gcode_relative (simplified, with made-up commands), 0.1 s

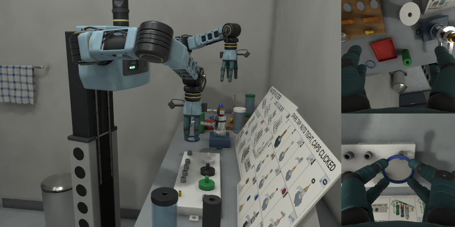R 354 -6 115, 0 1 -100, -26 97 1, 30, tips 19 -23 131, 19 24 131, -19 24 131, -19 -24 131. L 387 419 282, 0 0 -100, 0 -100 0, 112, tips 19 66 131, 19 -66 131, -19 -66 131, -19 66 131. Base. Camera 709 -1014 464, -39 89 -24, 92 40 0

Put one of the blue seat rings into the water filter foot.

T1 G91 G1 X11.7 Y-19.9 Z2.8 A0.0 B0.0 C0.0 S15.7
